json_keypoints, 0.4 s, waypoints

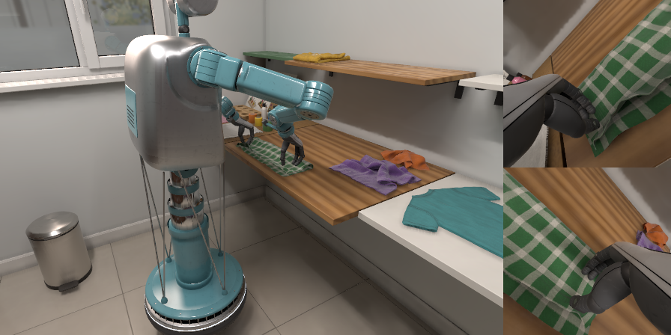R 408 -152 807, -21 0 -98, 98 0 -21, 43, tips 15 18 124, 21 75 125, 4 76 126. L 388 183 796, 0 0 -100, -100 0 0, 10, tips 15 -35 124, 21 -59 125, 4 -59 125. Base. Camera -309 -1121 1328, 44 80 -41, 87 -49 -2
{"right": {"points": [432.7, -152.6, 924.5, 377.3, -152.6, 813.6, 438.7, -152.3, 800.6], "thumb": [15.3, 17.8, 124.4], "index": [21.4, 75.4, 125.3], "middle": [4.4, 75.8, 125.6]}, "left": {"points": [388.5, 182.7, 915.9, 373.4, 182.7, 796.0, 403.0, 182.7, 795.9], "thumb": [15.3, -34.7, 124.2], "index": [20.9, -59.4, 125.0], "middle": [4.3, -59.2, 124.8]}, "base": [0.0, 0.0, 0.000]}

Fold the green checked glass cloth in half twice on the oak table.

{"right": {"points": [427.0, -153.9, 924.7, 371.4, -153.9, 813.8, 433.0, -153.6, 800.7], "thumb": [15.2, 18.0, 124.4], "index": [21.6, 75.8, 125.5]}, "left": {"points": [382.6, 182.8, 915.9, 340.4, 182.8, 796.0, 424.1, 182.9, 795.8], "thumb": [15.3, -5.2, 122.4], "index": [20.9, -80.4, 125.0], "middle": [4.2, -86.6, 123.4]}}
